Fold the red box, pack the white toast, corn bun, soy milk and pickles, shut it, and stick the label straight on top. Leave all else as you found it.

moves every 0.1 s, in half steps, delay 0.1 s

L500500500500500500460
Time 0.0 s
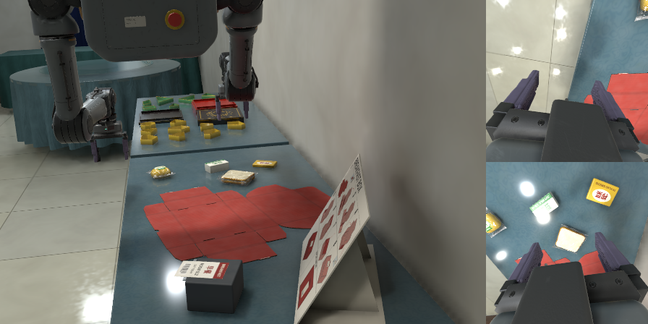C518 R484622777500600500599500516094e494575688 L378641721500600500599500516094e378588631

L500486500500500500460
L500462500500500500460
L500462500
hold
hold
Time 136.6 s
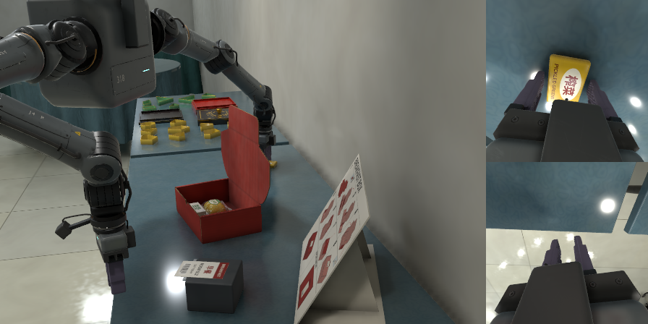C518 R428646506500600500538500408026e376534474 L514675792500600500468500405074e476559742

L500500500500500500497
hold
L500500500500500500497
hold
L500500500500500500497
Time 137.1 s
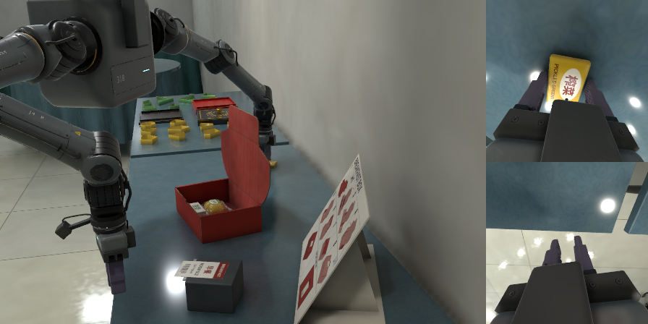C518 R428646506500600500538500408026e376534474 L514675792500600500468500405068e476559742

hold
L500500500500500500497
hold
L500500500500500500497
hold
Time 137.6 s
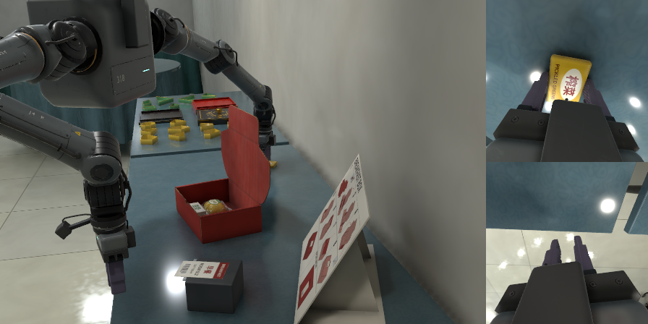C518 R428646506500600500538500408026e376534474 L514675792500600500468500405060e476559742

L500500500500500500497
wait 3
R500498500 L500498500
R500490500e500490500 L500492500e499488502
R500480500e500480500 L500482500e500478500
R499472502e500472500 L502472501e501470498
R500464500e500464500 L501462498e499462502
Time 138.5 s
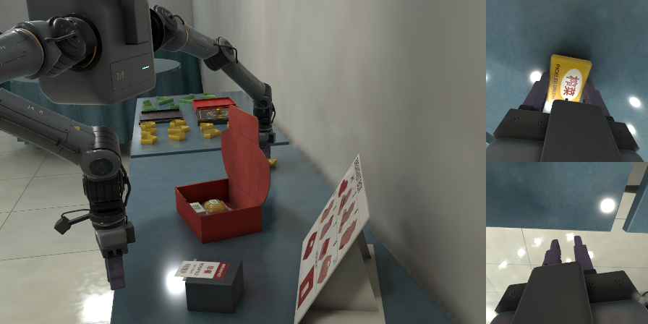C518 R428642506500600500538500408026e376530474 L514671792500600500468500405059e476554743

R500456500e497458501 L500454500e497454505
R500454500e497458501 L499452502e497452505
R500456500e500460500 L500456500e498454503
R500460500e500460500 L500460500e499458502
R499466502e500464500 L500464500e500464500
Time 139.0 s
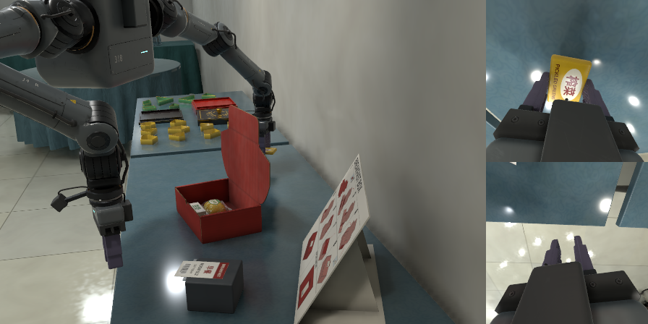C518 R428630506500600500538500407026e376520474 L514660792500600500468500405059e475544744

R500466500e500466500 L500466500e501466498
R500462500e500462500 L500462500e500462500
R500462500e500462500 L500462500e500462500
R500464500e500464500 L499464502e500464500
R502464501e500464500 L500464500e500464500
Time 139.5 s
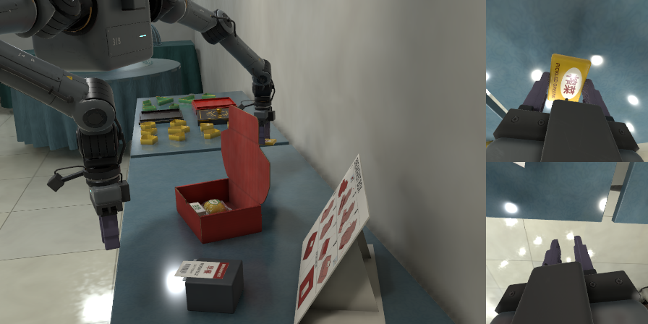C518 R428620506500600500538500408026e376510474 L514650792500600500468500405059e475533744

R500464500e500464500 L501462498e500464500
R500464500e500464500 L500464500e501464498
R501462498e500460500 L499462502e500462500
R500462500e500462500 L500462500e500462500
R499464502e500464500 L500462500e500464500
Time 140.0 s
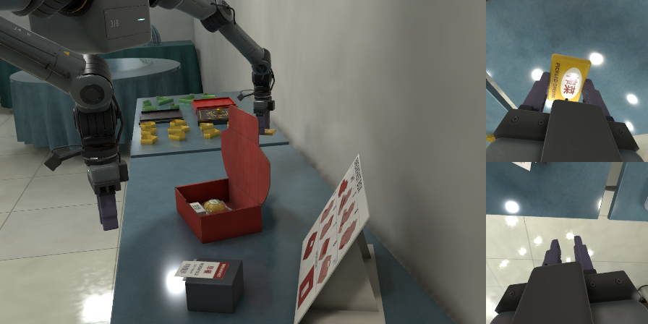C518 R428609506500600500538500408026e376497474 L514638792500600500468500405059e475521744

R502462501e500462500 L500462500e500462500
R500462500e500460500 L500462500e500460500
R500462500e500460500 L500462500e500462500
R500464500e500462500 L500462500e501464498
R500460500e500460500 L500458500e500458500
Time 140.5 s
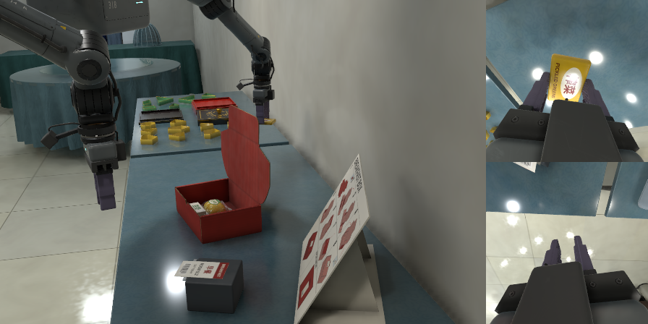C518 R428598506500600500538500408026e376487474 L514628792500600500468499405059e475510744

R500458500e500458500 L502458501e500458500
R497462501e500460500 L502462501e500462500
R500466500e500464500 L500466500e500466500
R501470498e500470500 L500470500e499472497
R500480500e503476499 L500480500e503484492
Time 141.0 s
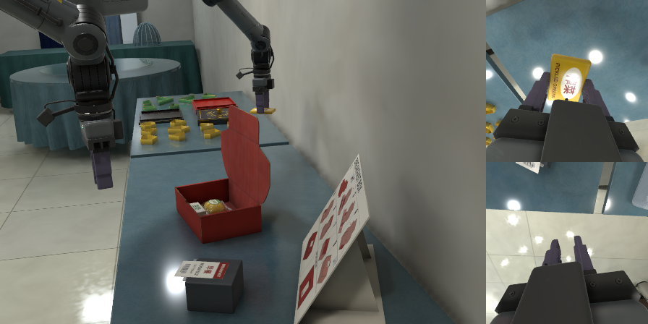C518 R428588506500600500538500408026e376476474 L514617792500600500468500405059e475500743

L498492499e503492492
Le502498497
L500498500
hold
hold
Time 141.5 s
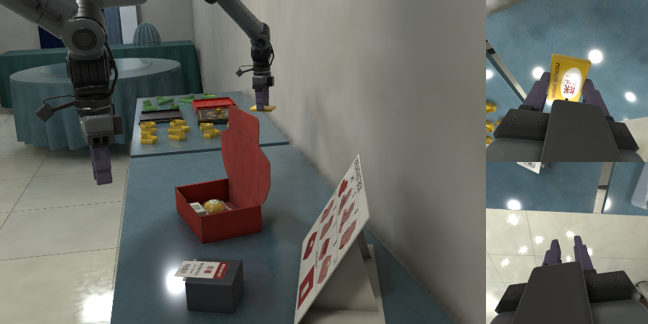C518 R428587506500600500538500408026e376475474 L514616792500600500468500405059e476499742

R500498500 L469512471500494500500
L439524444500490500500
L427526433500488500500
L429526427500486500500
L427526426500486500500
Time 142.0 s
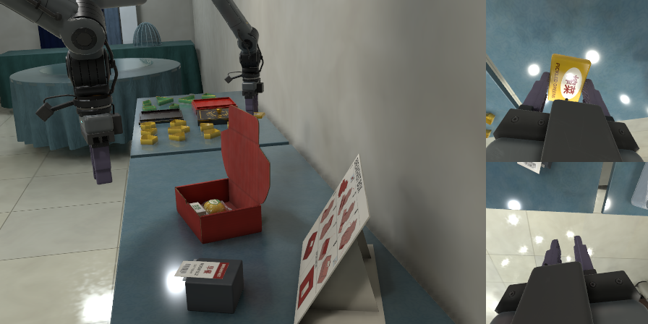C518 R428587506500600500538500408026e376475474 L499622778500600500477500403059e467489750

L428526428500486500500
L427528430500486500500
L427528430498488499500
L425528429498488499500
L425528429499486502500
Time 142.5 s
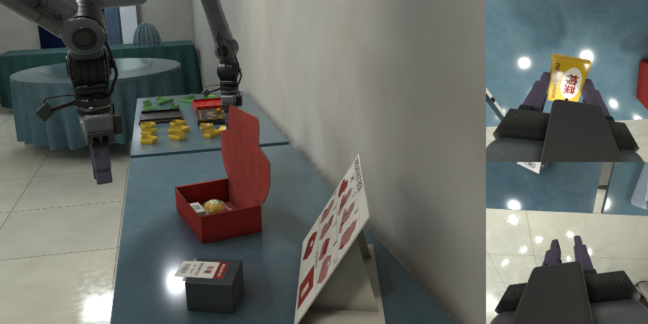C518 R428587506500600500538500408026e376475474 L481629761500600500488500401059e464486752

L427528430499486502500
L430528430500488500500
L427526430500488500500
L425528429500486500500
L427528430500486500500
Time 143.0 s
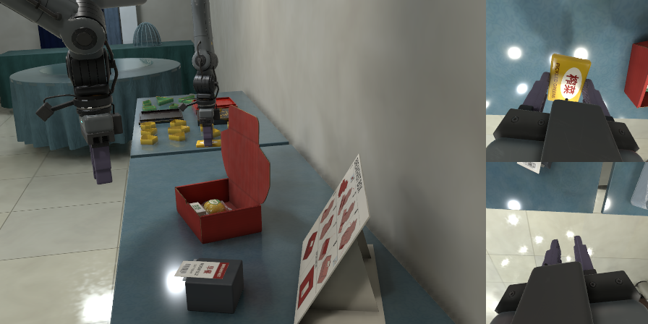C518 R428587506500600500538500408026e376475474 L458638739500600500503500400059e461493751

L430526425498486499500
L449522416500486500500
L470516406500486500500
L494510399500488500500
L513504397500488500500
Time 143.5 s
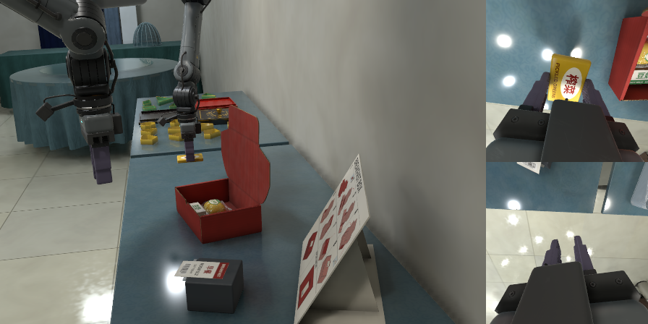C518 R428587506500600500538500408026e376475474 L446643715500600500516500401059e459505748

L529500398500488500500
L532500401500490500500
L538502400500492500500
L541504402499492502500e521546463
L543504403500492500500e524546458
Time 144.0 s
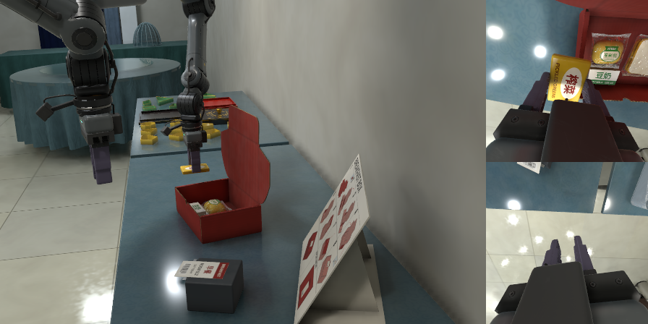C518 R428587506500600500538500408026e376475474 L456644687500600500525500403059e463516740

L543504403500492500500
L541504402500494500500
L543504403500494500500
L543502403500492500500
L541502405500492500500e519548433
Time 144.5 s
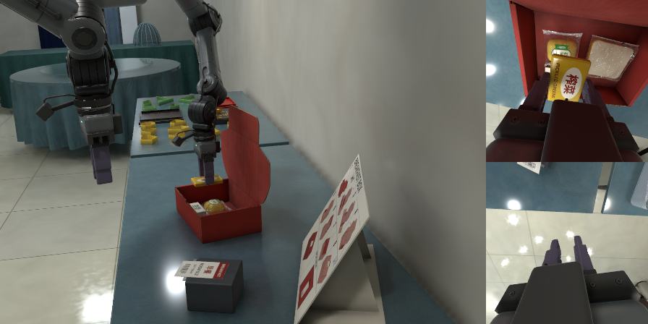C518 R428587506500600500538500408026e376475474 L467645660500600500532500405059e467530725

L541504405500494500500e521544427
L542504407500494500500e515540425
L524502441e508526450
L508500481
L501500503
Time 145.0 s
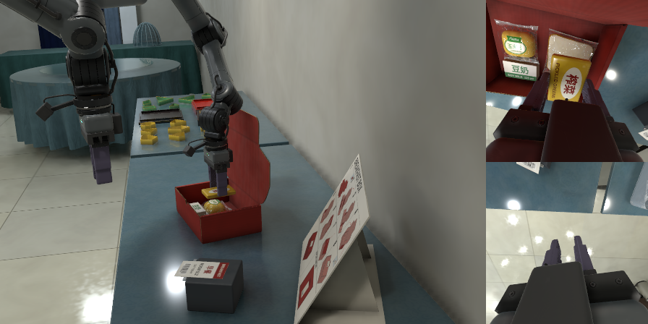C518 R428587506500600500538500408026e376475474 L475646642500600500536500407059e470539710

hold
hold
hold
L499542502
L498582503
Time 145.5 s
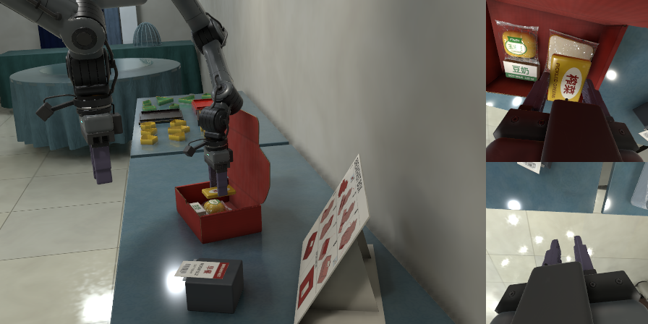C518 R428587506500600500538500408026e376475474 L475649642500600500536500407059e470540709

L495586504
L498570503e496518461
L501550503
L503534499500498500514
L500518500
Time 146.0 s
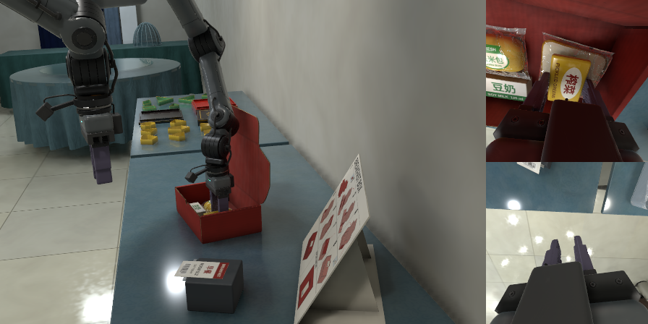C518 R428587506500600500538500408026e376475474 L475667642500600500537500407059e468544699

L499504502500500500500
hold
L498502499
hold
L500496500
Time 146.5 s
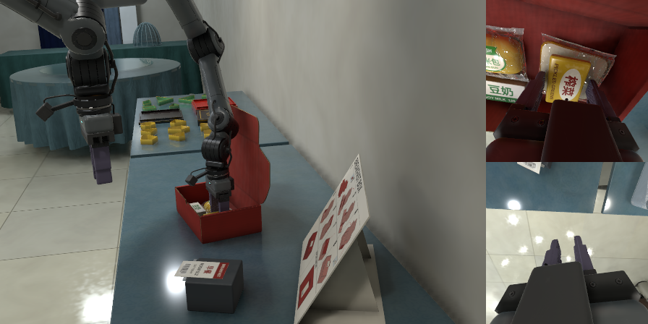C518 R428587506500600500538500408026e376475474 L475668642500600500537500407073e468545699

L500474500
L500450500
L502424501e511476547
L501410503e513472548
L502438501
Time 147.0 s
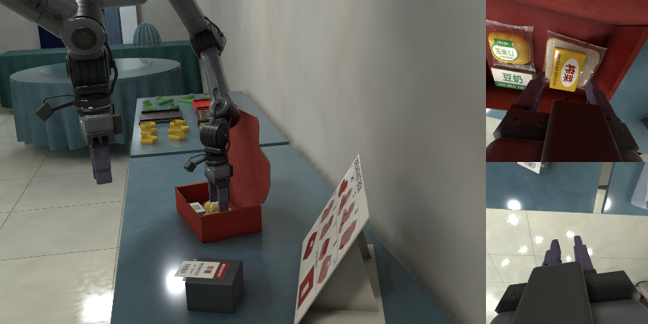C518 R428587506500600500538500408026e376475474 L475652642500600500537500407073e470540708

L500480500
L498500499500500500500
hold
hold
B500500501
B498499508
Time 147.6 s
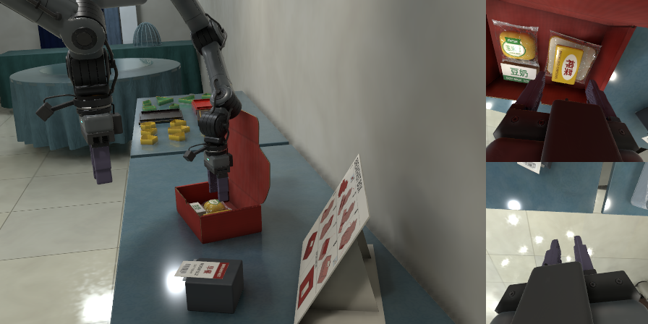C518 R428587506500600500538500408026e376475474 L475649642500600500537500407073e470539710

B495497520
B491495534
R500500500 B488494546
B485493557
B482493565
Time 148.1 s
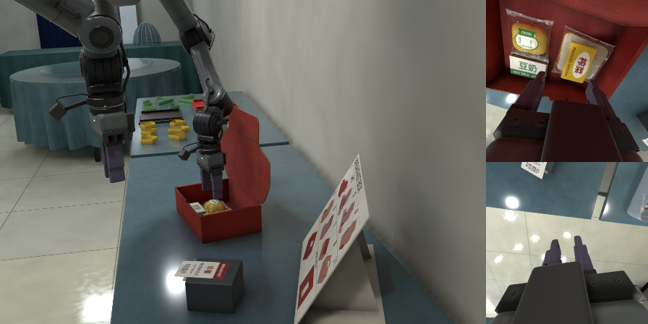C518 R437587509500600500549500413026e391475470 L467649649500600500547500412073e450539717

B480494570
B479494572
B480494571
B481495567
B483496560
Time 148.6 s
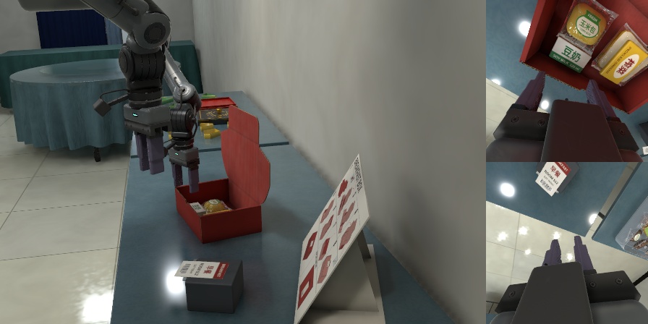C518 R453587520500600500570500429026e420475471 L444649663500600500569500428073e410539724

B485496551
B489497540
B493498527
B496499513
hold
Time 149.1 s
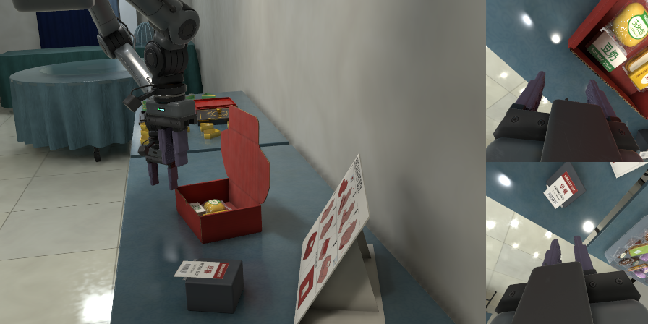C518 R461587529500600500581500441026e434475474 L430649669500600500580500440073e390539724

hold
hold
hold
R524514536506488499474 L516468499503516499521
R550528571510476500500 L531434497504530498500
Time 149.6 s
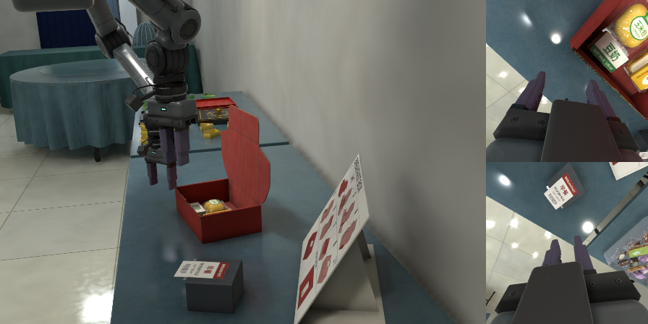C518 R461587529500600500581500442026e435478475 L430649669500600500579501438073e391539724

R561534588511472498500 L540422501504534498500
R556534585511472498500 L536424498504536501500e534486507
R555534582511470498500 L536424493506536499500e542488502
R559532584511470498500 L539424496506534499500e543490498
R557532583511472498500 L537426496506534499500e545490495
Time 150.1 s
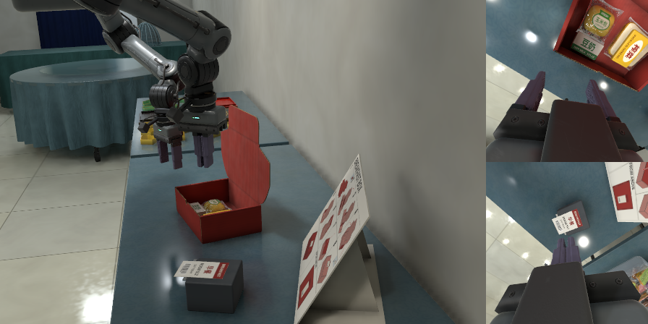C518 R478597552500599511594504467000e447501486 L440628668503600504554502416079e400535727

R556532580511472498500 L537424496506536499500e557482495
R555532579511472498500 L535426495504536501500e569470499
R554532581511474498500 L538426495504534501500e592444508
R554532581511474498500 L537426496506534499500e610416513
R557530583511472498500 L536426498506534499500e606402508
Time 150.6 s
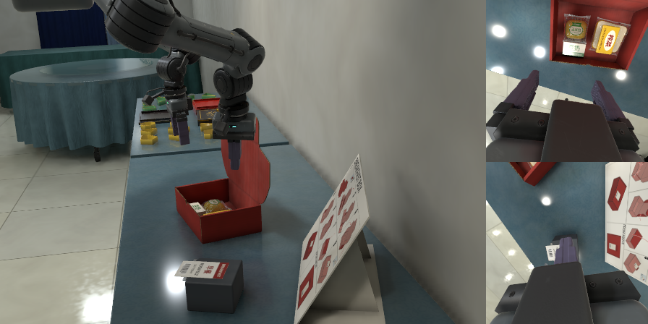C518 R493606575496598522600505493000e459516504 L450607666506600507524505403094e421522728

R557530583511472498500 L536424498504534501500e592400500
R555532582511472498500 L537424496504536501500e577406495
R554534581511472498500 L539430500506536499500e562410494
R554532581511472498500 L542436502506534499500e551414494
R552532580511472498500 L549452510504534501500e537420496
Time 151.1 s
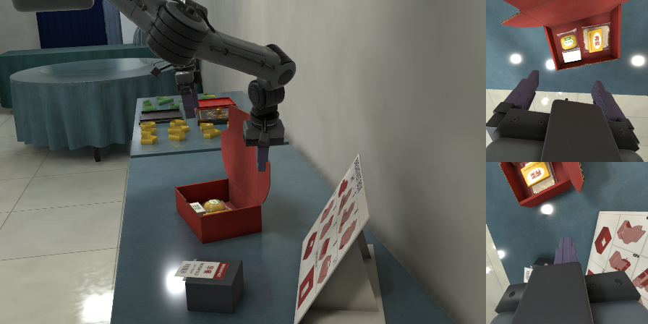C518 R507614596491595530598504519000e469521524 L459588666510599509493509401094e438501728

R551532577511474498500 L555468516504534501500e526428498
R534522550507484497500 L562484526504534501500e518434498
R513508516 L570496532504534498500e511444502
L575502532504534498500
L574502537504534498500
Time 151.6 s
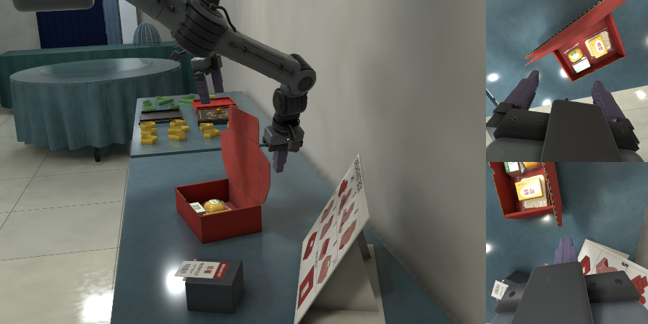C518 R518621611486593535593500537000e476521547 L477581672514599509459515410094e445481728

L576502538504534498500
L576504538506534499500
L575504535506536499500e507490493
L574502534504534498500e508488491
L549500524502522497500e506488495
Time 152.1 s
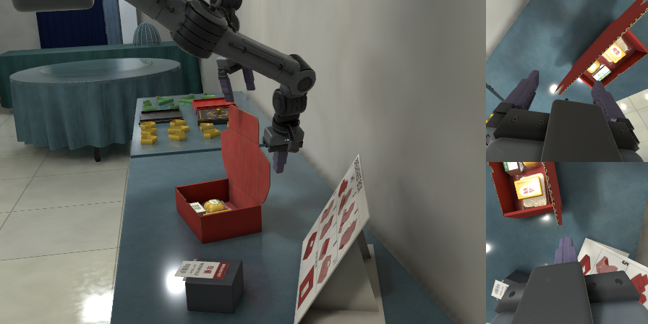C518 R518621611486593535593500537000e476521547 L496582681517598509434518427094e446479727

L519500508501510498500e501498498
Le500500500
hold
R500500500
hold
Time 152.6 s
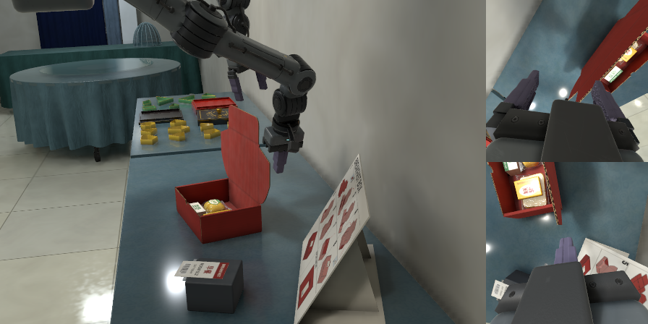C518 R518621611486593535593500537000e476521547 L503582684519598508427520435094e446478726

hold
L496518499
L494534498
L494530498
L497516498
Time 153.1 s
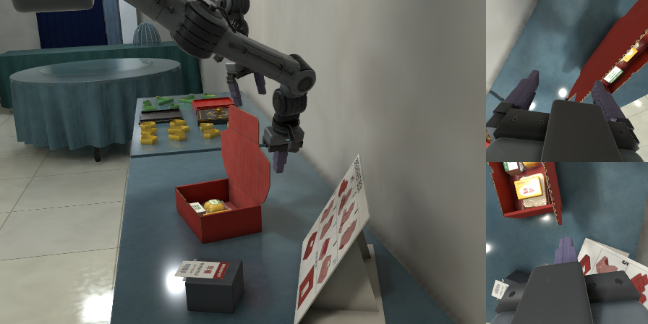C518 R518621611486593535593500536000e476521547 L502587684519598508427520435094e447481726

L494510498
L491508496
L486510495
L480512494
L472514491
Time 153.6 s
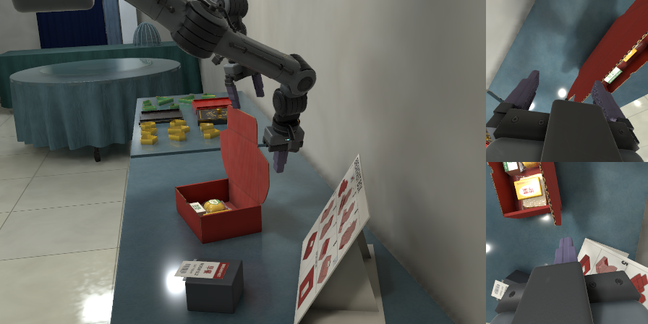C518 R518621611486593535593500536000e476521547 L499588683519598507427519435094e446482726

L467516487
L463518487
L460522484
L458526483
L458530483e497514501
